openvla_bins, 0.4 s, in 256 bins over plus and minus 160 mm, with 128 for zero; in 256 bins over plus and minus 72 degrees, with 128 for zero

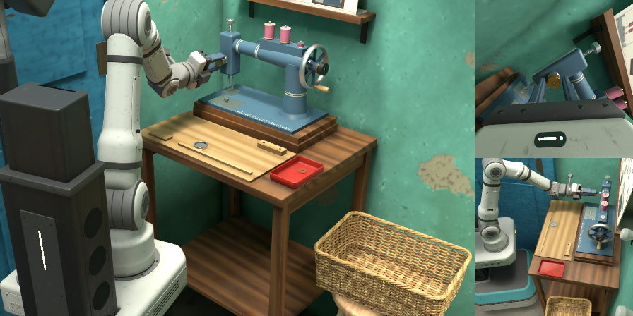R -60 -288 1898, 64 -35 69, 36 -65 -67, 33. Base. Camera 793, 1 -89 -46

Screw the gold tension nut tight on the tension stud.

128 127 129 73 157 70 77 128 128 128
